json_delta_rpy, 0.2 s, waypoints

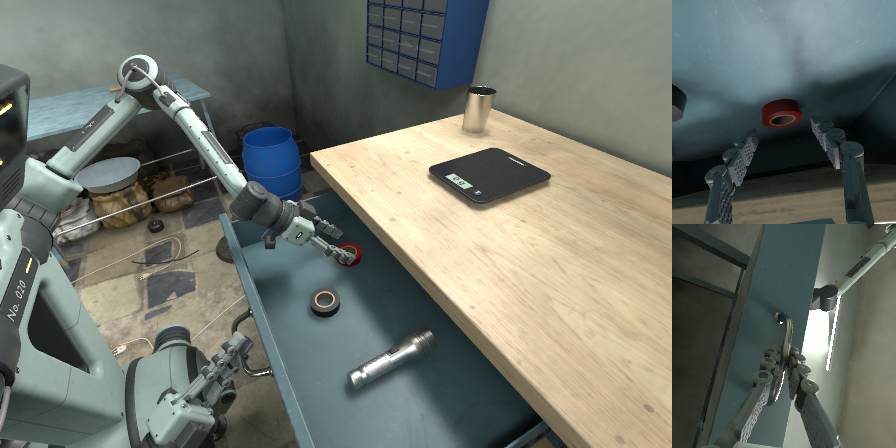R 378 -138 53, 84 38 38, -42 1 91, 10. L 651 13 45, 72 -11 -68, 15 99 0, 78. Camera 410 -497 562, 32 71 -63, 90 -44 -4

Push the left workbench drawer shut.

{"right": {"position": {"x": 0.0, "y": 1.1, "z": 1.0}, "rotation": {"roll": 0.5, "pitch": 0.0, "yaw": 0.4}, "grip": 0.01}, "left": {"position": {"x": -17.8, "y": 2.9, "z": 41.0}, "rotation": {"roll": 0.1, "pitch": 0.1, "yaw": 0.0}}}
